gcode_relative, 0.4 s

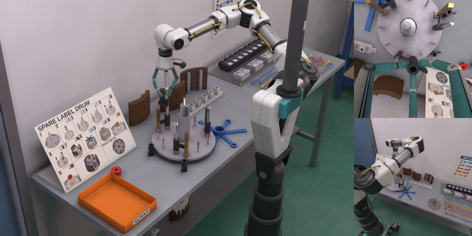R 566 -23 256, 0 1 -100, 23 97 1, 19, tips 0 -16 198, 14 8 199, -13 8 199. Base. Camera -708 1463 1463, 52 -64 -56, -77 -63 1

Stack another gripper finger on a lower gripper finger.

G91 G1 X20.2 Y-32.2 Z-2.1 A-0.2 B0.2 C-2.9 S4.0
